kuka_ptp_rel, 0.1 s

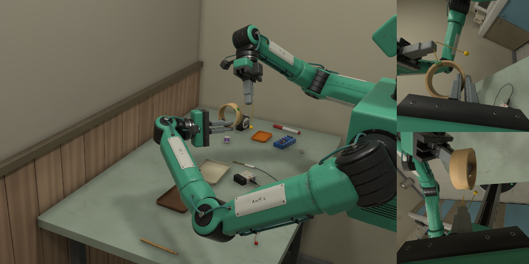R joints 79 35 -55 100 -60 100 74, 509 -94 393, -36 50 -79, -12 -86 -49, 0. L joints 54 6 -40 68 -51 96 -150, 562 -76 300, -67 -74 1, -16 14 -98, 8. Torso joints 688. Camera -55 1201 891, 45 -80 -40, -86 -51 5

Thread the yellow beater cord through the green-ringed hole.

L: GRIP(0.3)
